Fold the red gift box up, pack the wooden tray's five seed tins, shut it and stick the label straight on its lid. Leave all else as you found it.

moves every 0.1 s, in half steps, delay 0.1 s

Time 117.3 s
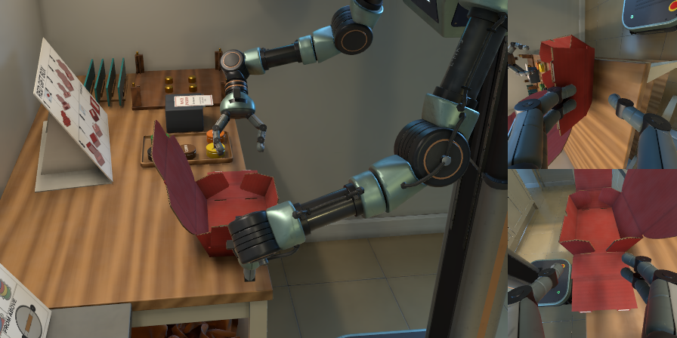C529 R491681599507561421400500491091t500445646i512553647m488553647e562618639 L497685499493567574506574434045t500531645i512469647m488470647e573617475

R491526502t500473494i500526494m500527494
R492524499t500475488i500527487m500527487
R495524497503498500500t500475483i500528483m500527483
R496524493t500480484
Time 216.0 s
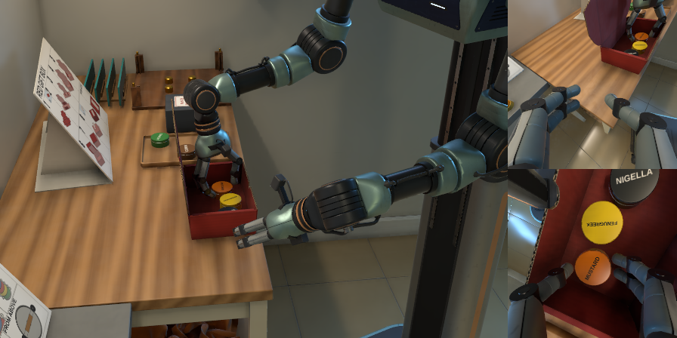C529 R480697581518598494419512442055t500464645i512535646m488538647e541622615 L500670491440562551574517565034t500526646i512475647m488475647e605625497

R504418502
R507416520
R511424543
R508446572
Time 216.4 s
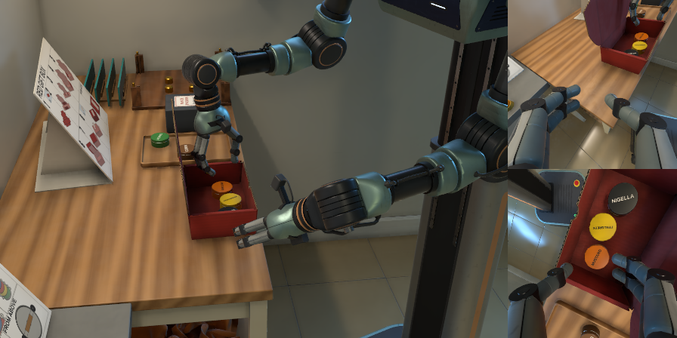C529 R481680583518598494419511442055t500464645i512535646m488536647e541620622 L500670491440562551574517565034t500526646i512475647m488475647e605624497

R499470592
R490486603
R477496600501500502500
R455498593512506511500
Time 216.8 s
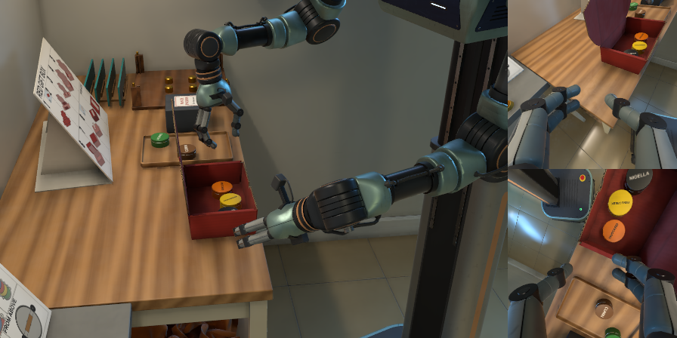C529 R480673601518598494419511442055t500463645i512535646m488536647e539610643 L500669491440562551574517565034t500526646i512475647m488475647e605624497

R435498584525512521500
R420498578533516527500
R413500571533516530500
R430516557529514525500
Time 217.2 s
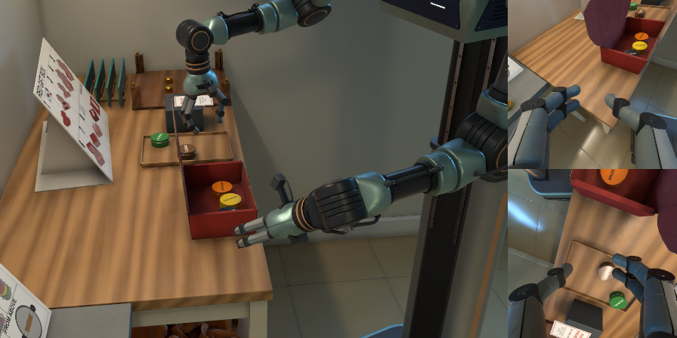C529 R466673620506600508414509450055t500463645i512535646m488536647e534603650 L500669491440562551574517565034t500526646i512475647m488475647e605624497

R448536541522510520500
R473560520513504512500
R492570506
R502550499
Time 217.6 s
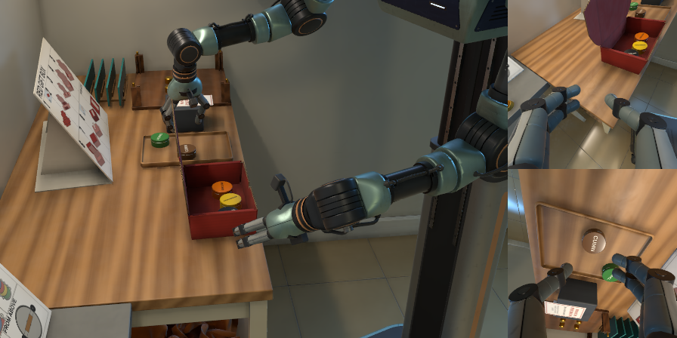C529 R454681630493597523409504458055t500463645i512535646m488536647e532608642 L500670491440562551574517565034t500526646i512475647m488475647e605624497

R503516497501500502500
R503500497
hold
R504502499t500495500i500505500m500504500
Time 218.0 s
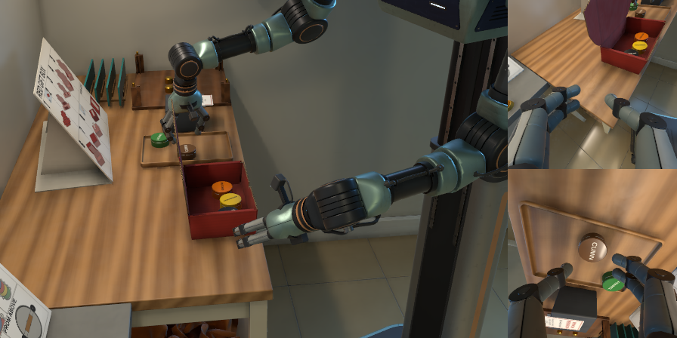C529 R454687630493597524409504458055t500463645i512535646m488536647e532610638 L500670491440562551574517565034t500526646i512475647m488475647e605624497

R504516499t500494500i500506500m500505500
R506534498
R503538497t500498500
R502532499
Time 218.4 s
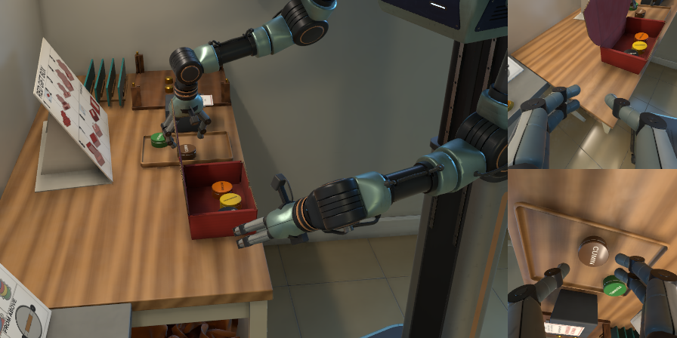C529 R454691630493597524409504458065t500458645i512540646m488540647e532612636 L500670491440562551574517565034t500526646i512475647m488475647e605624497

R503528497
R503524500
R502514499
R502504499
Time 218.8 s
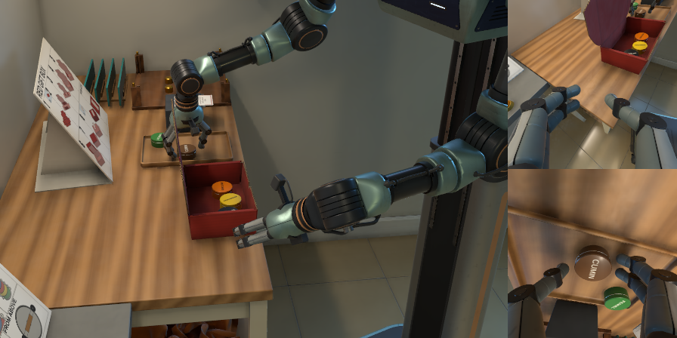C529 R454698630493597524409504458066t500458645i512541646m488541647e531613632 L500670491440562551574517565034t500526646i512475647m488475647e605624497

hold
hold
Rt500509500i500491500m500492500
Rt500512500i500488500m500488500
Rt500512500i500488500m500488500
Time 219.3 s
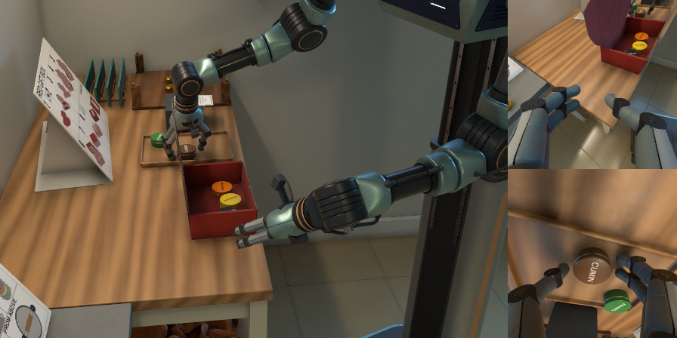C529 R454699630492597524409503458063t500460645i512540646m488539647e531613631 L500670491440562551574517565034t500526646i512475647m488475647e605624497

Rt500502500i500498500m500498500
Rt500507498i500496499m500495499
Rt500513496i500491498m500491497
Rt500516496i500488498m500488497
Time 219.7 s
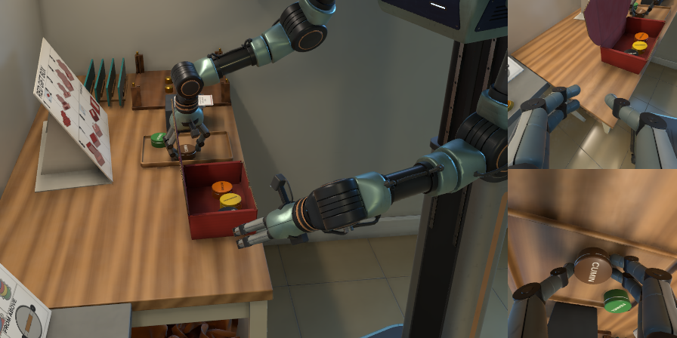C529 R454699630493597524409504458047t500468645i512532646m488532647e531613631 L500670491440562551574517565034t500526646i512475647m488475647e605624497

hold
Rt500516496i500487497m500487497
hold
R503496500
R503494500
R503480500
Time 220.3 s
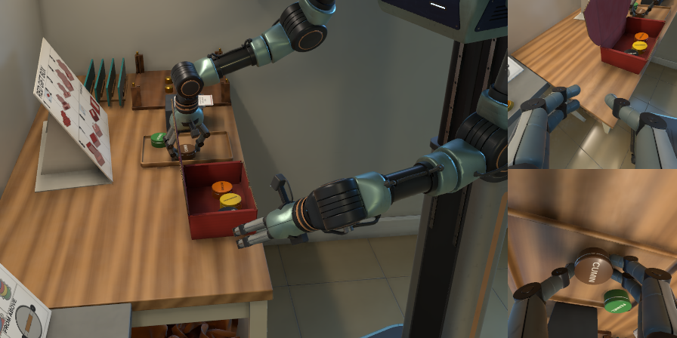C529 R454699630493597524409504458044t500470645i512531646m488531646e531613631 L500670491440562551574517565034t500526646i512475647m488475647e605624497

R503460497
R502434499
R503410500
R507406496500496500500
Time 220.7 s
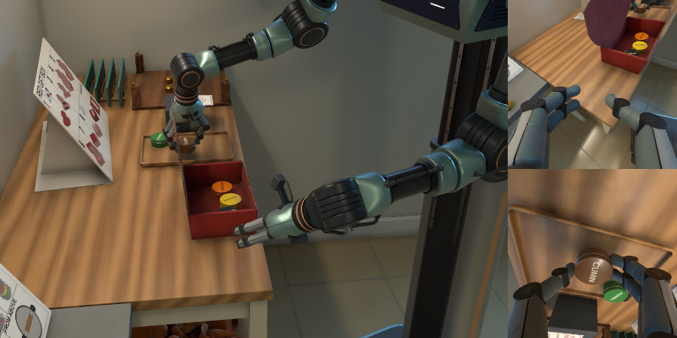C529 R454691630492597525409504458044t500470645i512531646m488531646e532612636 L500670491440562551574517565034t500526646i512475647m488475647e605624497

R517418489500490500500
R526444481500474500500
R532466479500456500500
R536484475500444497500
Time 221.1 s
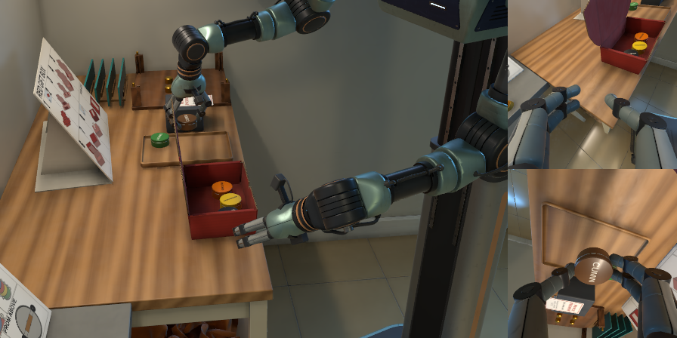C529 R457675628489597524414503449044t500470645i512531646m488531646e535606647 L500670491440562551574517565034t500526646i512475647m488475647e605624497

R539494472500440497500
R542496470500438500500
R544498468500440500500
R547498468500438500500
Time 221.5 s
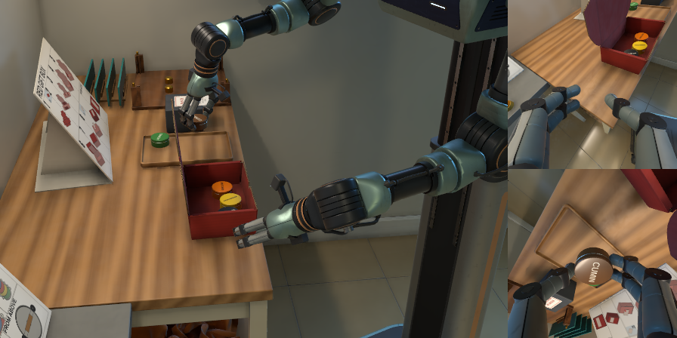C529 R464673622481597518444504417044t500470645i512531646m488531646e542603654 L500670491440562551574517565034t500526646i512475647m488475647e605624497

R544498468500440500500
R541498468500440500500
R540498466499438498500
R538498458499448498500
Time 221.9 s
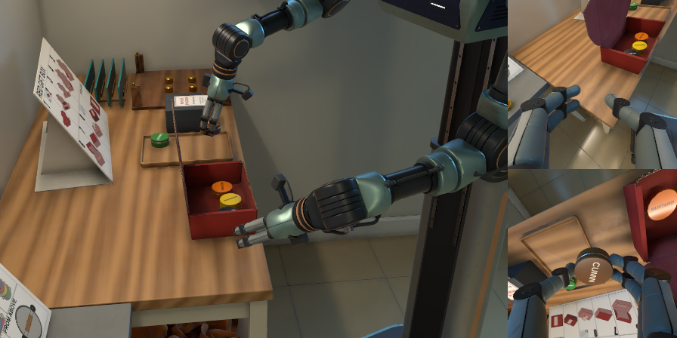C529 R473673615475597508487504401044t500470645i512531646m488531646e549600659 L500670491440562551574517565034t500526646i512475647m488475647e605624497

R538498439500460500500
R531498419500476500500
R519498405500490500500
R503502398
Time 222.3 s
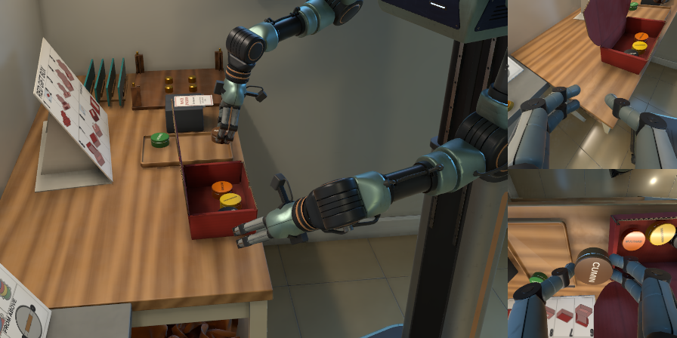C529 R481673602474597499517504402044t500470645i512531646m488531646e556606653 L500669492440562551574518565034t500526646i512475647m488475647e605624497

R481508406
R464516418
R451520423
R451526436
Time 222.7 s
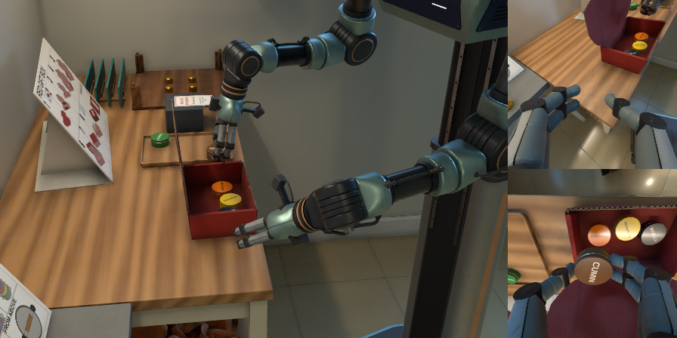C529 R477675582475597499518504402044t500470645i512531646m488531646e560622624 L500670491440562551574517565034t500526646i512475647m488475647e605624497

R468538459
R486540480
R498524494
hold
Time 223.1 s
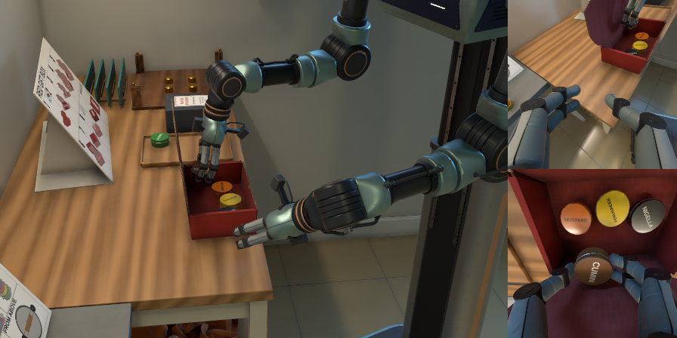C529 R469683572475597499518504402044t500470645i512531646m488531646e555624610 L500670491440562551574517565034t500526646i512475647m488475647e605624497

hold
hold
R500518503
R498540504500498500500
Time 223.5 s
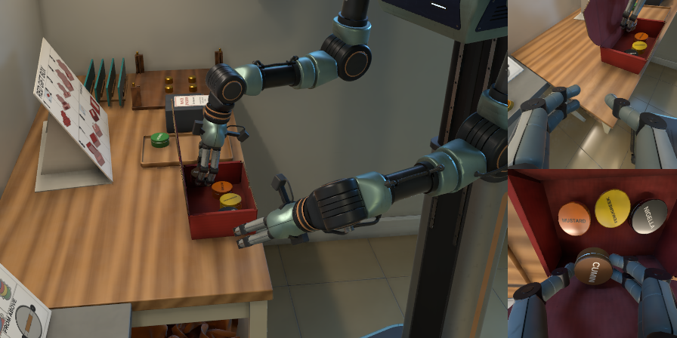C529 R469684572475597499518504402044t500470645i512531646m488531646e555624609 L500669491440562551574517565034t500526646i512475647m488475647e605624497

R500546503
R501542502
R503538500
R503530500
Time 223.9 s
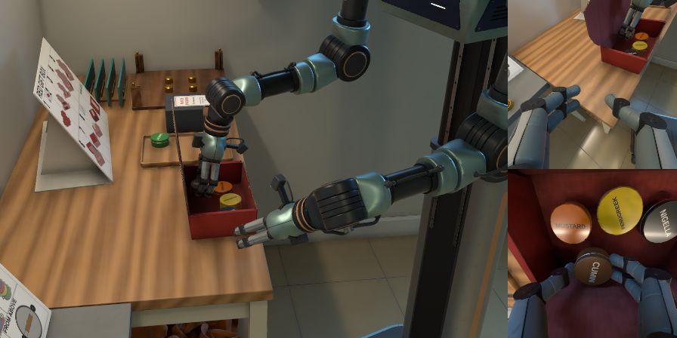C529 R469694572475597499519504402044t500470645i512531646m488531646e554625608 L500670491440562551574517565034t500526646i512475647m488475647e605624497

R503522500
R501516502
R500508500
hold
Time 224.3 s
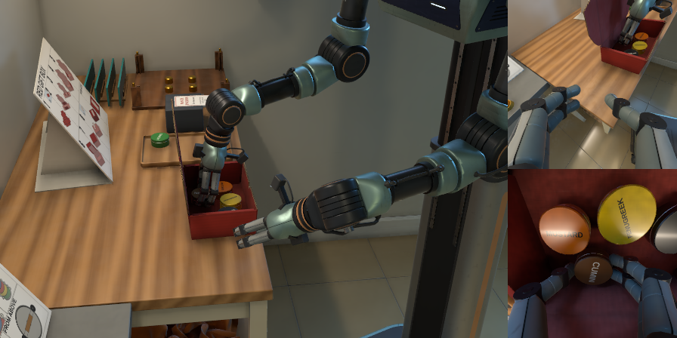C529 R469699572475597499519504402044t500470645i512531646m488531646e553625607 L500670491440562551574517565034t500526646i512475647m488475647e605624497

hold
R503498500t500512497i500490498m500490498
Rt500504500i500497500m500497500
Rt500499500i500501500m500501500
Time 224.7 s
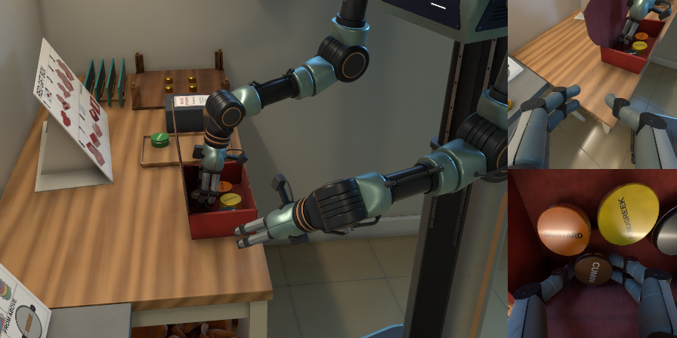C529 R469700572475597499519504402044t500470645i512531646m488531646e553625607 L500670491440562551574517565034t500526646i512475647m488475647e605624497

Rt500498500i500502500m500502500
Rt500497500i500503500m500503500
Rt500497500i500504500m500503500
hold
Ri500503500
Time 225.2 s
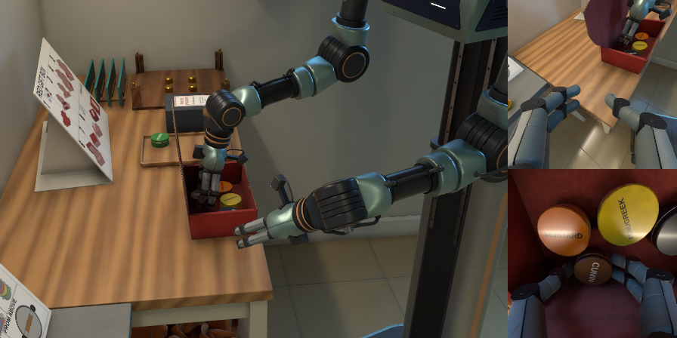C529 R469700572475597499519504402052t500465645i512534646m488534646e553625607 L500670491440562551574517565034t500526646i512475647m488475647e605624497

hold
R501496502i500502500
R502490499
R502472499t500499500i500500501
R503452497i500499500m500501500
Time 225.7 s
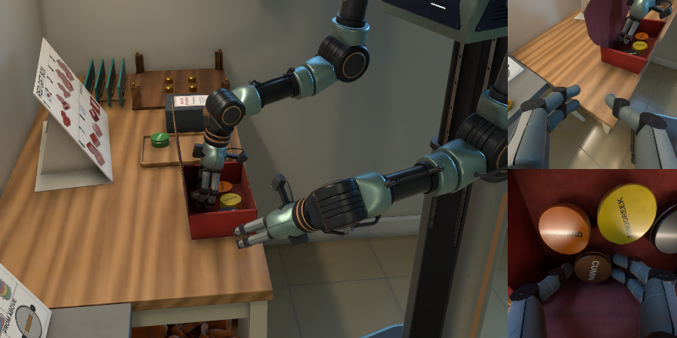C529 R469698572475597499519504402054t500465645i512536646m488535646e553625607 L500670491440562551574517565034t500526646i512475647m488475647e605624497

R504436499t500499500i500499500
R506426500t500499500
R514424514
R526430531
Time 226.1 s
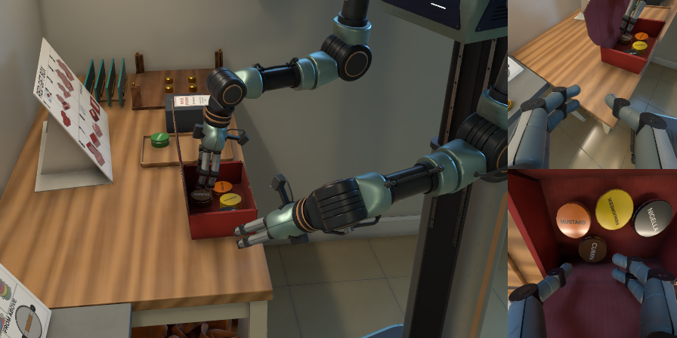C529 R470684572474597499519504402055t500464645i512536646m488535646e555624609 L500670491440562551574517565034t500526646i512475647m488475647e605624497

R544448555
R553466573
R548478585
R532484588
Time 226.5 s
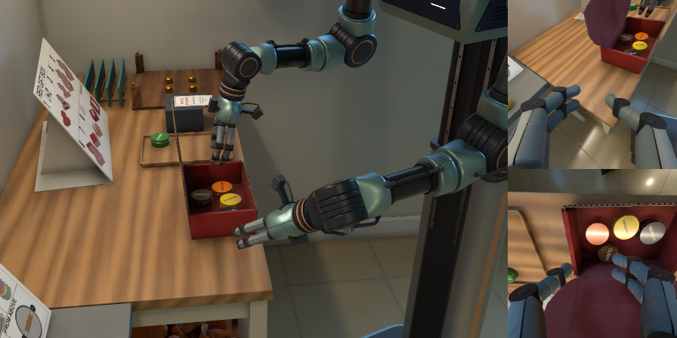C529 R479674585474597499519504402055t500463645i512536646m488535646e560621625 L500670491440562551574517565034t500526646i512475647m488475647e605625497

R512492595
R491496594500502500500
R469498594497514500500
R454498588494526500500
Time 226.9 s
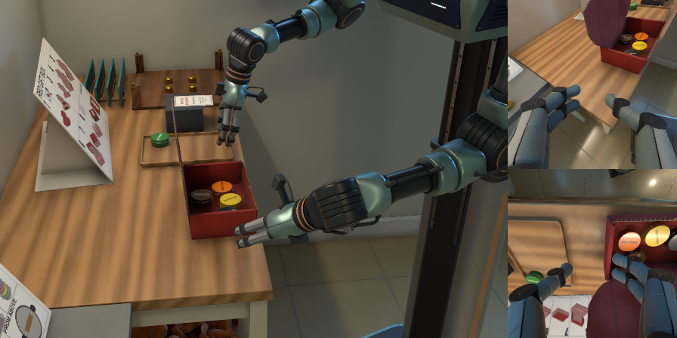C529 R479673605474597499517504402055t500463645i512536646m488536646e556606654 L500669491440562551574517565034t500526646i512475647m488475647e605624497

R438498579493542501500
R426496573492554499500
R419496568492558499500
R421496567492558499500
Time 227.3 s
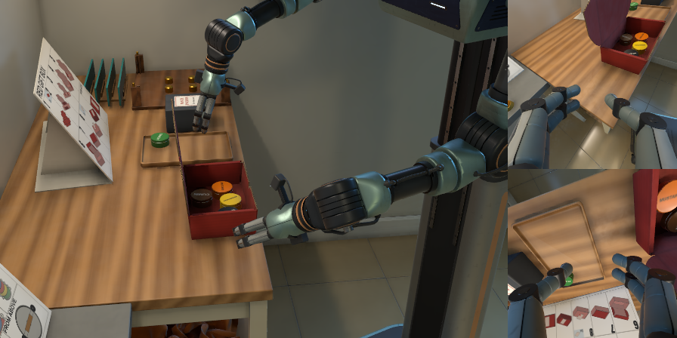C529 R465673622475597502484498401055t500463645i512536646m488536646e543592664 L500669491440562551574517565034t500526646i512475647m488475647e605624497

R419498568490560501500
R419498568490558501500
R419498568492558499500
R422500566493558501500
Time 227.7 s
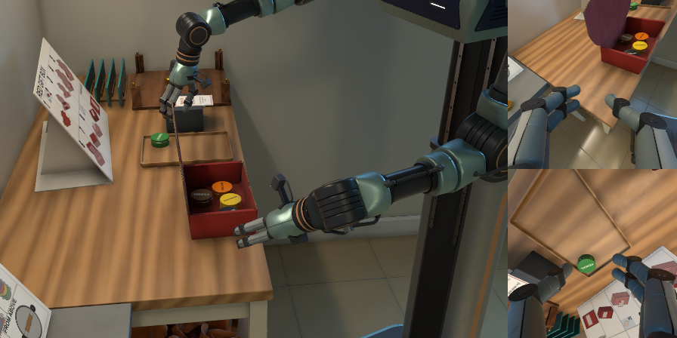C529 R446673638478597505443491418055t500463645i512536646m488536646e533593660 L500669491440562551574517565034t500526646i512475647m488475647e605624497

R440516550496546501500
R459536535496532501500
R479558518498516501500
R495570507
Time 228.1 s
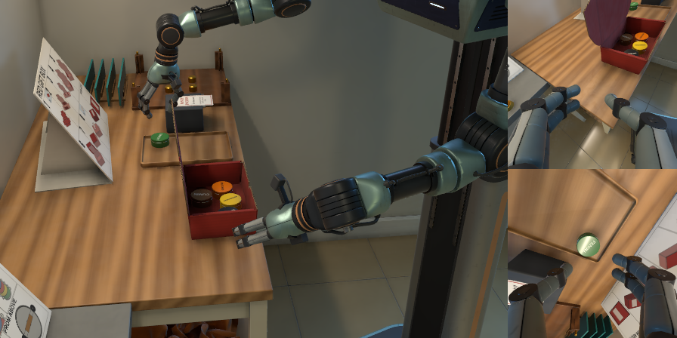C529 R434679648480598507420488441055t500463645i512536646m488536646e523598649 L500670491440562551574517565034t500526646i512475647m488475647e605624497

R504546499
hold
hold
R504498499
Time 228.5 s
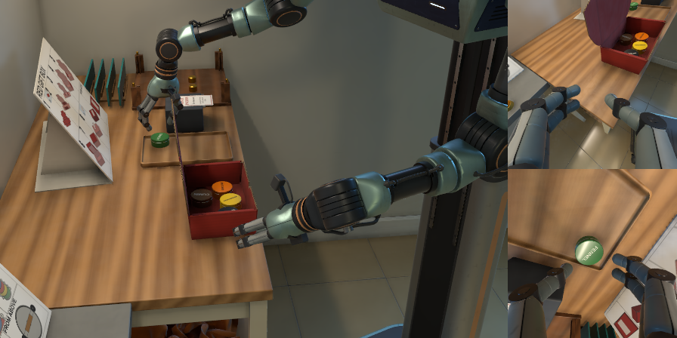C529 R433687648480598507420488441055t500463645i512536646m488536646e520601642 L500670491440562551574517565034t500526646i512475647m488475647e606624497

R502502499t500495500i500504500m500505500
R502518499i500505500
R502534499
R502538499
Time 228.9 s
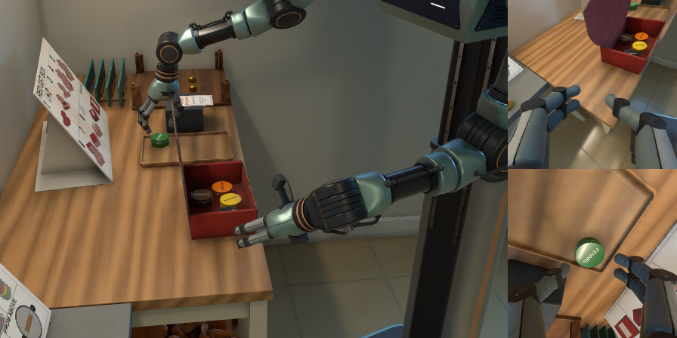C529 R433690648480598507421488440063t500459645i512539646m488539646e519602640 L500670491440562551574517565034t500526646i512475647m488475647e606624497

R503534497
R504528499
R503526500
R502514499
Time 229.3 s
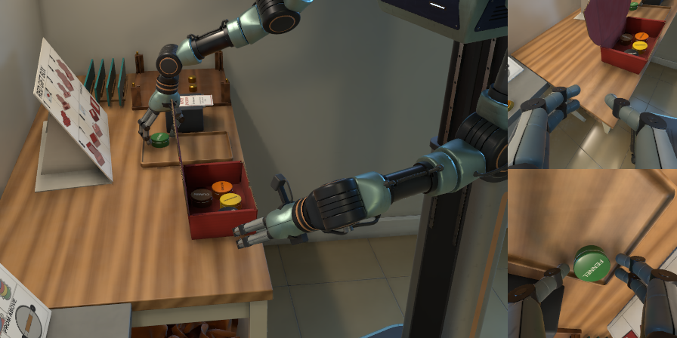C529 R433698648480598507421488440064t500459645i512540646m488540646e515603634 L500670491440562551574517565034t500526646i512475647m488475647e606624497

R503504497
hold
hold
Rt500509500i500491500m500491500
R504498499t500512500i500488500m500488500
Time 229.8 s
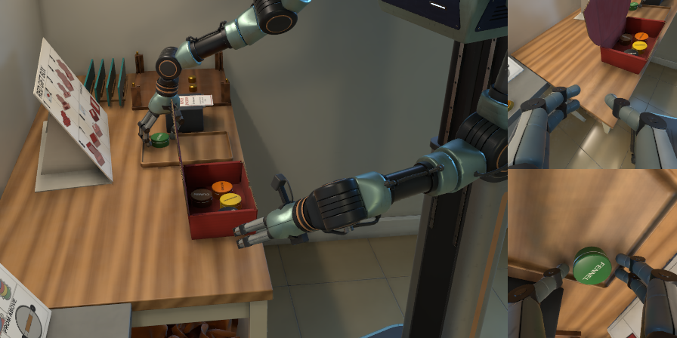C529 R433699648480598508421489440064t500458645i512540646m488540646e513603632 L500670491440562551574517565034t500526646i512475647m488475647e605624497

Rt500512500i500488500m500488500
Rt500502500i500498500m500498500
R502494499t500506499i500496499m500496499
R503488500t500513497i500492498m500491498
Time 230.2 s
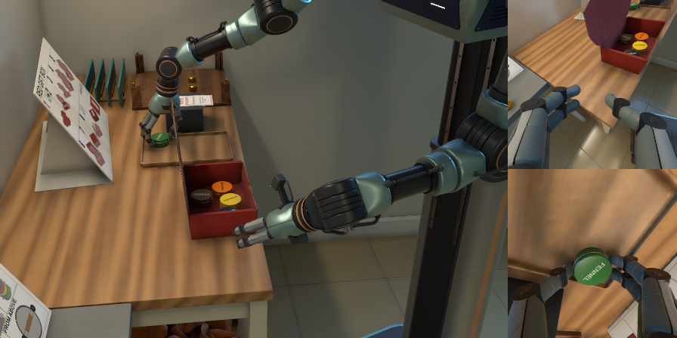C529 R433699648480598508421488440048t500466645i512531647m488531647e514603632 L500670491440562551574517565034t500526646i512475647m488475647e605624497

R503466500t500516496i500489498m500488498
R503442500i500489498
R503416500t500517496i500487497m500486497
R506402498
